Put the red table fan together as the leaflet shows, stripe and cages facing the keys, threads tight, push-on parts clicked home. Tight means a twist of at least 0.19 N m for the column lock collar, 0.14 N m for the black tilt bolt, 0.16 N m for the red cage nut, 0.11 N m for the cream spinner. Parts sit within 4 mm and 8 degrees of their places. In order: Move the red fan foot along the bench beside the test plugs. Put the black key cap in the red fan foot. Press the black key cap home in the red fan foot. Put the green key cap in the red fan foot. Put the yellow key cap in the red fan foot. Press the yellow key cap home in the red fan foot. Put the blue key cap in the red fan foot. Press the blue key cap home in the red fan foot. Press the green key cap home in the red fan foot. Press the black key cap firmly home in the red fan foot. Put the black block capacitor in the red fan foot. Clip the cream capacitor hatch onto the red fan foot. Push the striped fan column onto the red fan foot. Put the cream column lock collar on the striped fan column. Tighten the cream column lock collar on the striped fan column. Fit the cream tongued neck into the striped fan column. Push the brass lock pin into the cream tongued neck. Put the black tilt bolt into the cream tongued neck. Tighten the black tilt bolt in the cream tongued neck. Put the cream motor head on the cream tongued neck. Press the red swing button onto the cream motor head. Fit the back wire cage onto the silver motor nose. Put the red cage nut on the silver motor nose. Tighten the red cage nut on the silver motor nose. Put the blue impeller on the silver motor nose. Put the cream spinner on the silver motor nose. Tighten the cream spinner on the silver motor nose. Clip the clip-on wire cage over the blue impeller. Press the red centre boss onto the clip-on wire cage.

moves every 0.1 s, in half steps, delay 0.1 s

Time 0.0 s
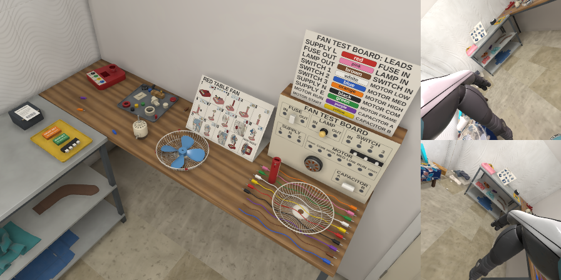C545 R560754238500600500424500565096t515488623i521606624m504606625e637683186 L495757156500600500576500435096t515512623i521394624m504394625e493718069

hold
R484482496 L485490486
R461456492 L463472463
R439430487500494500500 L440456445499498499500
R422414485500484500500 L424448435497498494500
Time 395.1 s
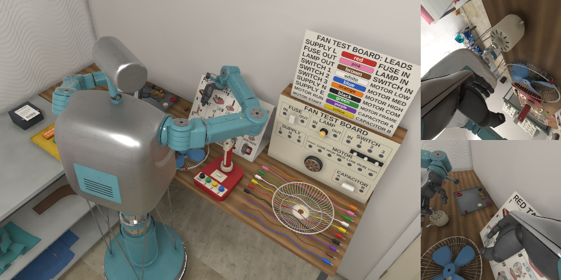C545 R490762577458583463479531593015t515526625i515567626m506544574e541725511 L430771576592516465538466586052t515487624i521420625m504420626e336744570

B504524572
B504522568
B504520564
B503519559
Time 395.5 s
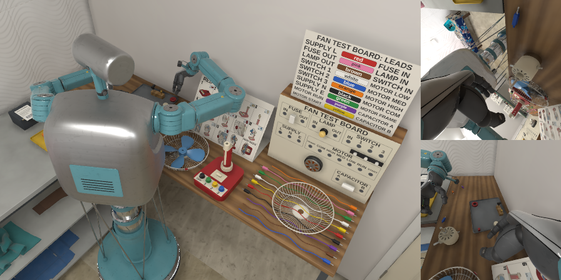C545 R455761595467583455459531586015t515526625i515567626m506544574e522725541 L397771581598516486518466592052t515487624i521420625m504420626e308744555

B503517552
B503515545
B503512538
B502510530
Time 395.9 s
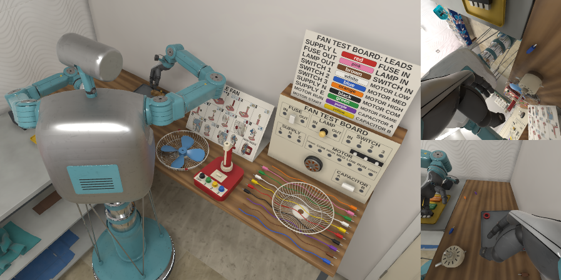C545 R430761603475583450446531578015t515526625i515567626m506544574e505725559 L374771580599516502504466594052t515487624i521420625m504420626e291744542

B501507521
B501504512
hold
hold
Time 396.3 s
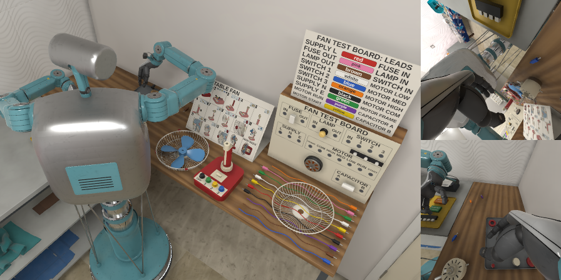C545 R420761605478583449442531575015t515526625i515567626m506544574e499725563 L366771579599516507499466594052t515487624i521420625m504420626e286744537

hold
hold
hold
hold
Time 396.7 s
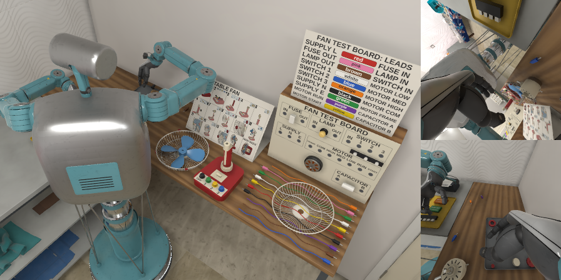C545 R420761605477583449442531575015t515526625i515567626m506544574e499725563 L366771579599516507499466594052t515487624i521420625m504420626e287744537

hold
R508518524504506496500t500501500i500499500 L506496508510508504500t500495500i500503500m500504499
R516538550508516491500 L512492516521516506500i500502500m500502499
R523554567515528484500 L518490522534522510500t500489499i499506499m500503499
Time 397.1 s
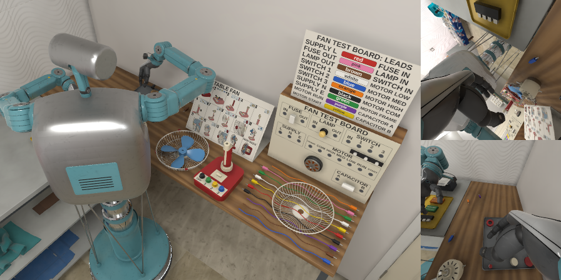C545 R422765610477585452447530579014t515527625i515567626m506544574e498725564 L368770581598517503505459591046t515483624i521422625m504422625e289742540

R524562574520536478500 L521490525542528514500t500499500i499500500m500500501
R525564580526542475500 L521488525547532516500t500494499i500504500m500503500
R526566584529544472500 L521490525550536519500t500503500i500500501m500502500
R526566587529544472500 L519490523552536520500
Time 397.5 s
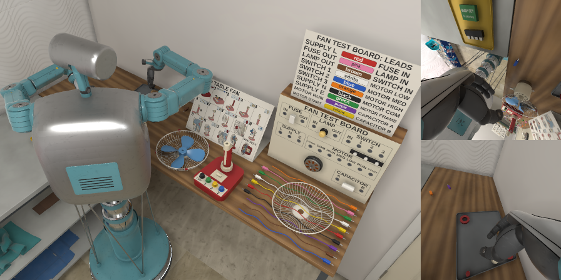C545 R428779628483595473478523595013t515527625i515567626m506544574e494728566 L372769585594530488530433568038t515478624i521425625m504424625e296735548

R528564588527544473500 L519488520552536520500i500499500
R526562587526542475500e446518526 L518486519550536519500
R523560581523536478500e440520524 L518486519549536521500
R518550563519526485500 L518486519550534522500
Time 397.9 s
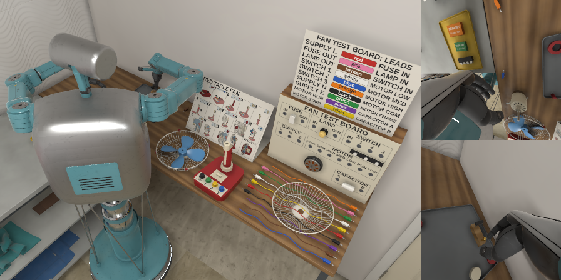C545 R434793647495600494510507599013t515527625i515567626m506544574e483732572 L375767589583551478555421528042t515481624i521425625m504425625e301727553

R512540538512516490500 L519486518550536522500
R506526520507510495500 L521486516550536522500
R502514510504504498500 L521486516549536523500
R502506504 L518484516549536523500
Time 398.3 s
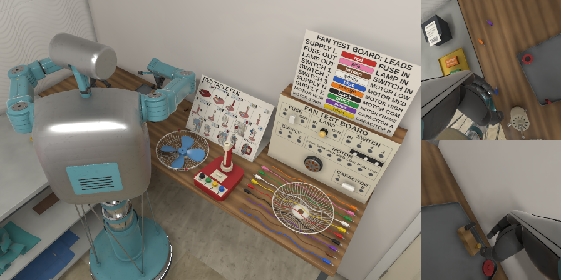C545 R436799653499600499518501598013t515527625i515567626m506544574e477735573 L379765593567572481569430481042t515482624i521425625m504425625e305719556

R500504500501500499500 L519484515549538523500
L519484515546538524500
L519484515546538524500
L518484516546538524500
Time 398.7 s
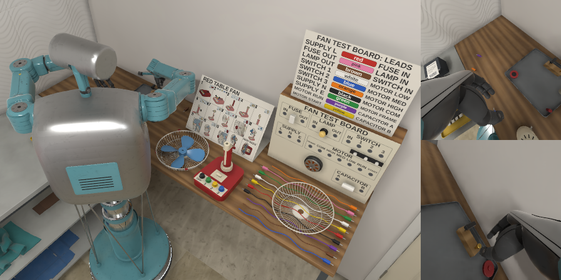C545 R436800653500600500518500598013t515527625i515567626m506544574e477736573 L382762597549587493568457441042t515482624i521425625m504425625e309713557

L519484515546538524500
L519484515542536522500
L516486515535532518500
L513490512526524513500
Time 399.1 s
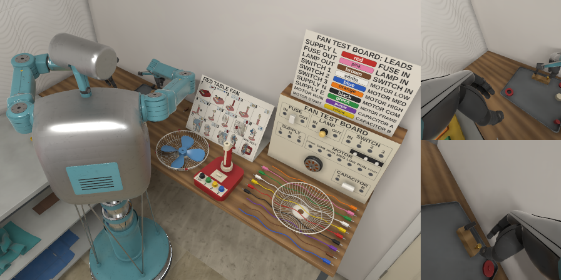C545 R436800653500600500518500598013t515527625i515567626m506544574e477736573 L385759601534594510552490415042t515482624i521425625m504425625e311708558

L509494508516516509500
L506496505509510505500
L503498503506504503500
hold
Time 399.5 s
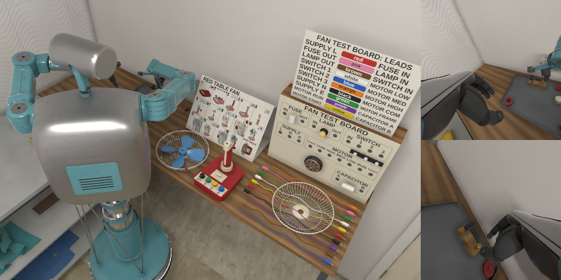C545 R436800653500600500518500598013t515527625i515567626m506544574e477736573 L387758602530594515545500411042t515482624i521425625m504425625e312707558

hold
hold
R499520501
R499540501
R500544500
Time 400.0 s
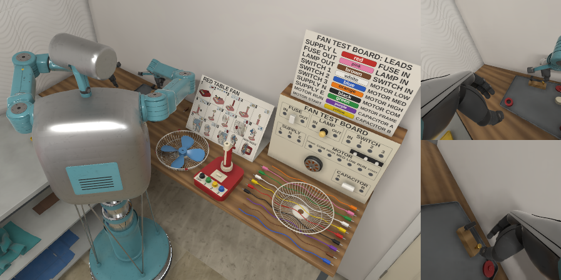C545 R436803653500600500518500598013t515527625i515567626m506544574e476738573 L387758602530594516545500411042t515482624i521425625m504425625e312707558

R501534501
R500520500
hold
hold
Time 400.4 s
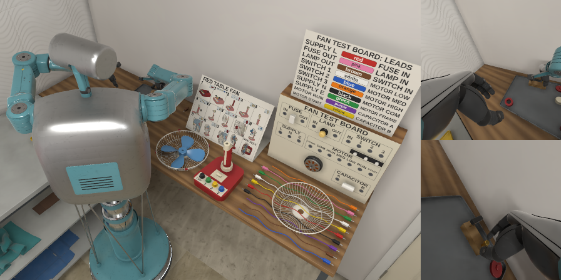C545 R436809653500600500518500598013t515527625i515567626m506544574e474740572 L387758602530594516546500411042t515482624i521425625m504425625e312707558

Rt500503500i500496500
Rt500505500i500494500
Rt500505500i500494500
Rt500505500i501493500
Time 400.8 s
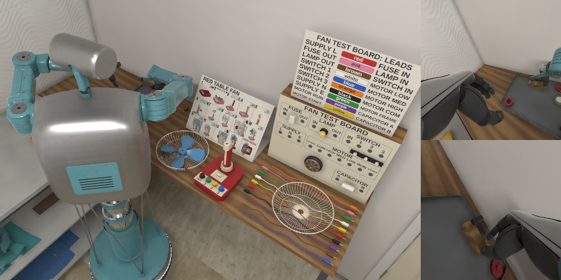C545 R436809653500600500518500598007t515531625i516561626m506544574e474740572 L387758602530594516546500411042t515482624i521425625m504425625e312707558

Rt500505500i501494500
Rt500505500i501493500
Rt500503499i500495499
Rt500509497i501489496m500500498
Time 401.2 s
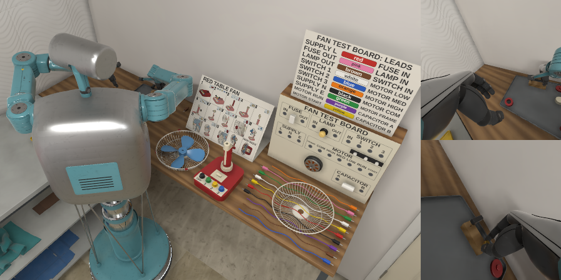C545 R436808653500600500518500598002t515534625i516557627m506544574e474740572 L387758602531594516546500411042t515482624i521425625m504425625e312707558

Rt502516494i503484493m500500497
Rt502518493i503484492m500500497
Rt502519494i503482493m500500497
Rm500500497
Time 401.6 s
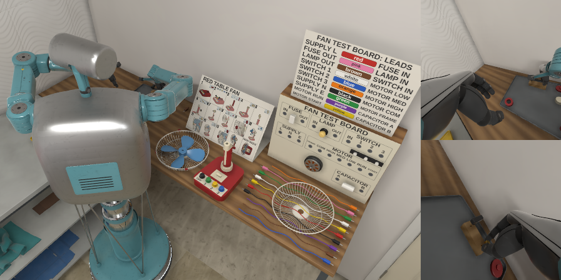C545 R436809653500600500518500598000t515535624i516556625m506544571e474740572 L387758602530594516546500411042t515482624i521425625m504425625e312707558

Rm500500497
Rt502517494m500500497
hold
R500496500m500500497
R500484500
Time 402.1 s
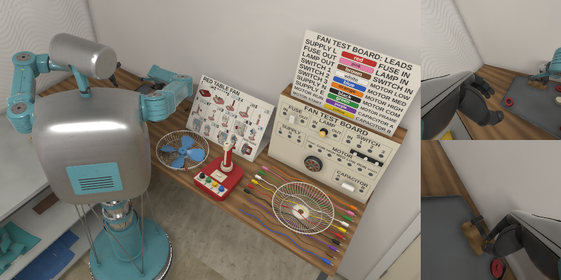C545 R436809653500600500518500598000t515535624i516556626m506544567e474740572 L387758602530594516546500411042t515482624i521425625m504425625e312707558

R501470501m500500497
R500452500
R499438499e519466503
R495432485500500503500m500501499e530464500
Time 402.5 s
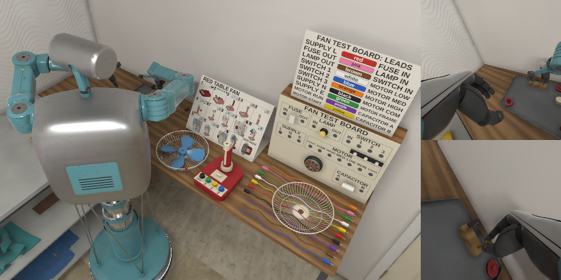C545 R436801653500600500518500598000t515535624i516556626m506544564e477735573 L387758602531594516546500411042t515482624i521425625m504425625e312707558

R486432465500500508500e541472491
R476432440501500517500e557476479
R468432419502500524500e567478472
R465430411501500525500 L500500500
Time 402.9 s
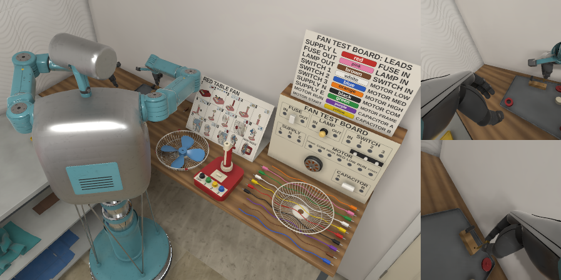C545 R432786643491600502518500598000t515535624i516556626m506545563e489730569 L387758602531594516546500411042t515482624i521425625m504425625e312707558

R467428415499500521500
R472440433498498514500
R478458453
R486476474
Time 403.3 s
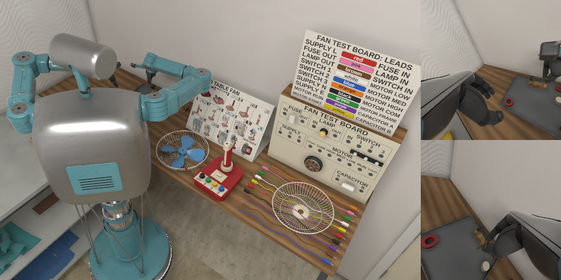C545 R425772627478598502517502598000t515535624i516556626m506545563e496727566 L387758602531594516546500411042t515482624i521425625m504425625e312707558

R492488488
R497496494499500501500t503518494
hold
hold
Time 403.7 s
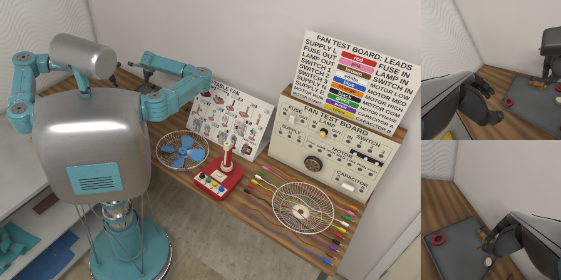C545 R423770625478597502517502598000t515535624i516556626m506545563e496726566 L387758602531594516546500411042t515482624i521425625m504425625e312707558

R499500499
hold
R500500500
hold
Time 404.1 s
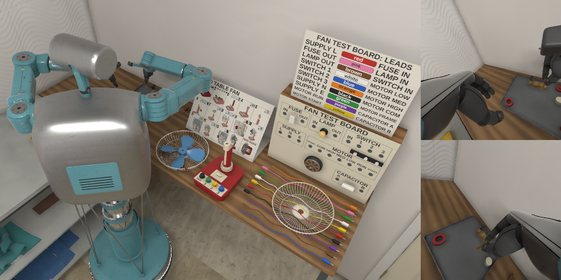C545 R423770624478597502517502598000t515535624i516556626m506545563e496726566 L387758602530594516546500411042t515482624i521425625m504425625e312707558

B497496496
B491490489
B483484481
B477477474
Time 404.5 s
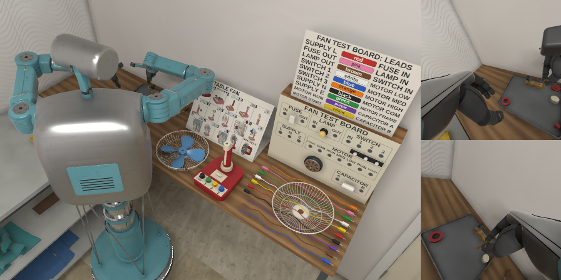C545 R432770621478597502520503598000t515535624i516556626m506545563e503726559 L395758600531594514543500410042t515482624i521425625m504425625e319707557

B471471467
B466467461
B461463456
B458460452
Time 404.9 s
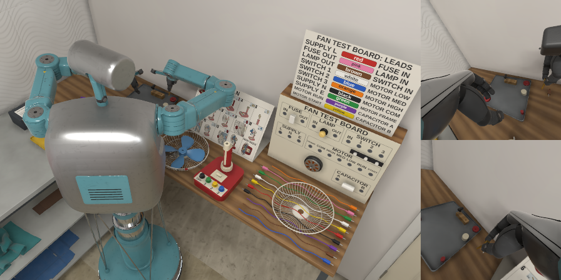C545 R465770602478597505532503595000t515535624i516556626m506545563e528726533 L425758586533594511532500405042t515482624i521425625m504425625e345707553

B455457449
B453455447
B452454445
B452455445
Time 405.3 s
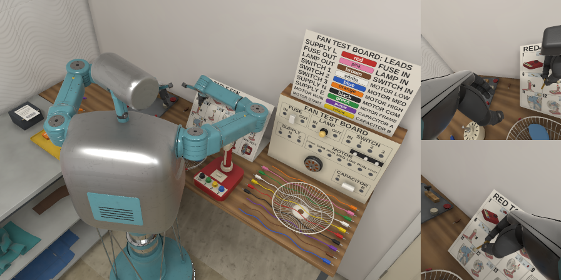C545 R506770571479597508547502588000t515535624i516556626m506545563e557726492 L465758561534594505516500401042t515482624i521425625m504425625e380707542

B453456447
Rt504517494 B455458450
B458460453
B462464457
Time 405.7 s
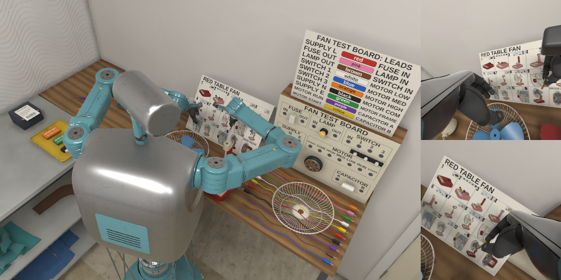C545 R540770534481597512560502580000t516535625i516556626m506545563e578726448 L498758531534594500500500400042t515482624i521425625m504425625e411707526

B467468462
B473473468
B479479475
B485485483
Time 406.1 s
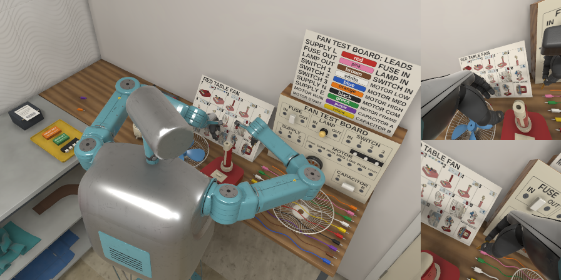C545 R559770507482597514568502573000t517535625i516556626m506545563e587726419 L516758509534594497490500401042t515482624i521425625m504425625e429707513

B492492490
hold
hold
hold
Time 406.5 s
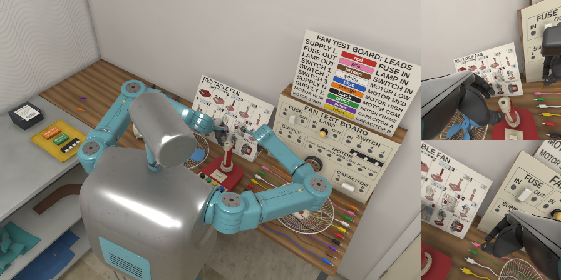C545 R562770504482597514570502572000t517535625i516556626m506545563e588726414 L519758506534594496488500401042t515482624i521425625m504425625e432707511

hold
Rt501518493
hold
hold
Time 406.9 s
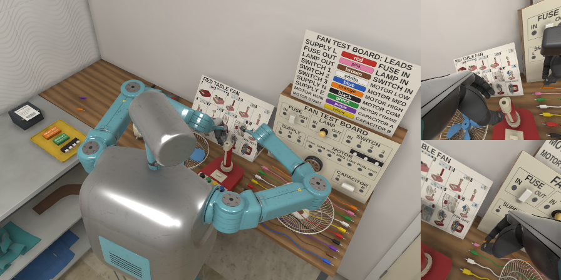C545 R562770504482597514570502572000t516535624i516556626m506545563e588726414 L519758506534594496488500401042t515482624i521425625m504425625e432707511

R498504496505500510500 L513514504
R498510493509498522500 L524530506
R500514492513496528500 L526534505
R502514491514498532500 L520532502500502500500
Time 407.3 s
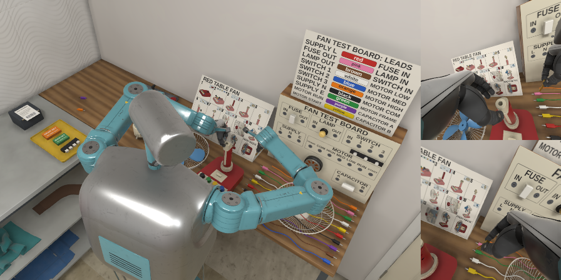C545 R561771503470593519568507573000t516535624i516556626m506545563e590728408 L523763507534594496488500401042t515482624i521425625m504425625e435710510

R502514491519498536500 L511528500
R502516491520498540500 L507524498
R500520489525500547500 L507516498
R497526486531502552500
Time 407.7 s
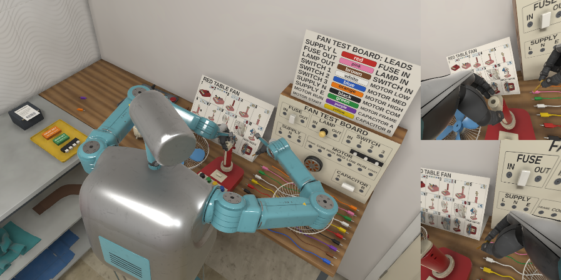C545 R560774501443576531564516575000t516535624i516556626m506545563e592732397 L525768507534594495487500401042t515482624i521425625m504425625e438713509

R492528485535504554500 L500502500
R482526484536506552500e495522455 L500502500
R472528483539508549500e493526466
R464528483542508546500t501517494i503481492e491532483
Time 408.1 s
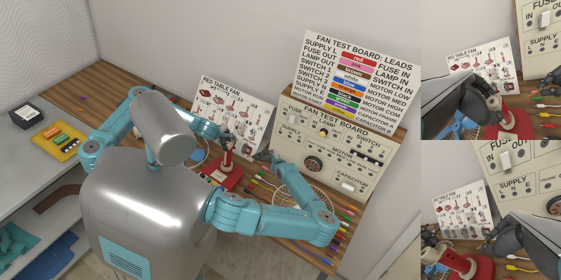C545 R556779498423539550560519578000t516536624i516556626m506545563e591738387 L525768507534594496487500401042t515482624i521425625m504425625e438713509

R456526486541508538500e484544496
R454520493538508530500e479552505
R460514499529506519500
R469508504522504512500
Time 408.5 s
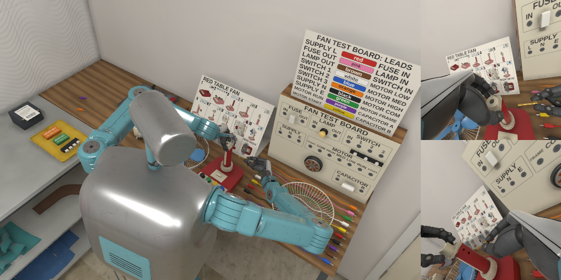C545 R546782497420507560560512579000t516535624i516556626m506545563e587748387 L525768507534594496487500401042t515482624i521425625m504425625e438713509

R482504505513502507500
R489502503506500503500
R496500502501500501500
R497500500
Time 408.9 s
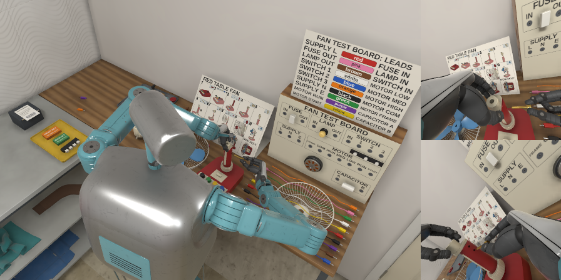C545 R544783498420500561560509579000t516535624i516556626m506545563e585751388 L525768507534594496487500401042t515482624i521425625m504425625e438713509

hold
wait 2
Lt500496500i500505500m500504500
hold
Lt500496500i500505500m500504500
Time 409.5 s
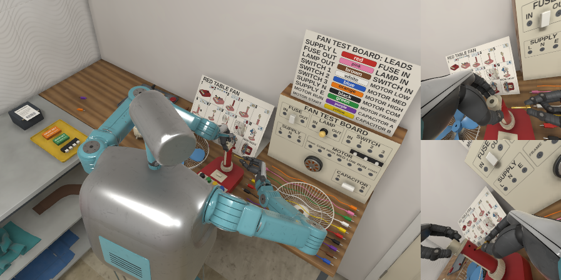C545 R544783497420500561560509579000t516535624i516556626m506545563e585751388 L525768507534594496487500401036t515479624i521428625m504428625e438713509

Lt500497500i500505500m500504500
Lt500497500i500505500m500504500
Lt500497500i500505500m500504500
Lt500497500i500505500m500504500
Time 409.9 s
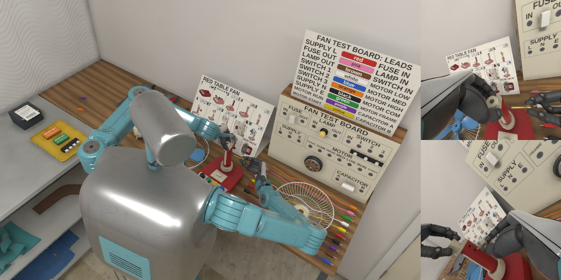C545 R544783497420500561560509579000t516535624i516556626m506545563e585751388 L525768507534594496487500401027t515476624i521434625m504432625e438713509

Lt500497500i500505500m500504500
Lt500497500i501500500m500499500
Lt500497501i500499500
Lt500499500i500504499m500501500
Lt500493498i499509498m500505499
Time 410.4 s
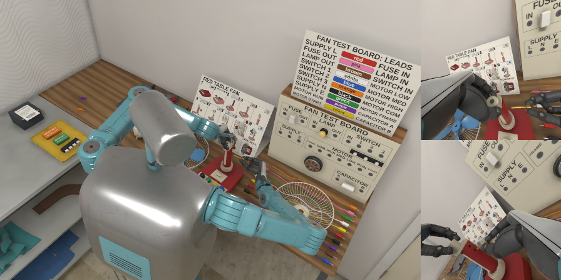C545 R544783497420500561560509579000t516535624i516556626m506545563e585751388 L525768507534594496487500401023t516472625i521435626m504433625e438713509

Lt501486496i499513496m500507498
Lt501489497i499510497m500505498
Lm500504499
Lt501488497i500510497
Lt501486496i500511497m500505499
Lt501484495i499512496m500506498
hold
R496500502501504501500
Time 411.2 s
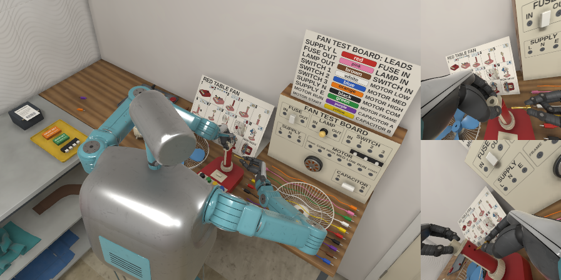C545 R544783498420500561560509579000t516535624i516556626m506545563e585751388 L525768507534594496487500401019t516471624i521438625m504435625e438713509

R487498502501508501500
R485498502501510501500
R490500502501508501500
R496500502
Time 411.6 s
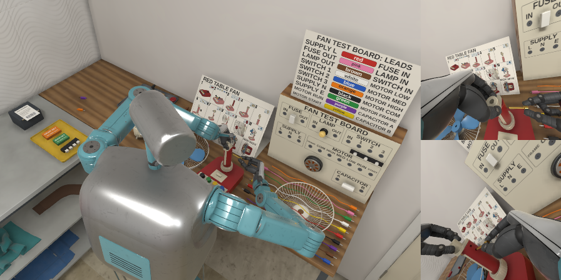C545 R542782498424499565565509576000t516535624i516556626m506545563e583755387 L525768507534594496487500401019t516471624i521438625m504435625e438713509

R497500500
hold
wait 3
R499500501
R497500503
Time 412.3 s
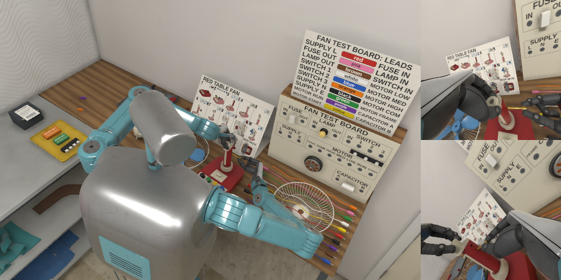C545 R541783498424499566565509575000t516535624i516556626m506545563e583755387 L525768507534594496487500401019t516471624i521438625m504435625e438713509

R497500503
R499502501
hold
hold
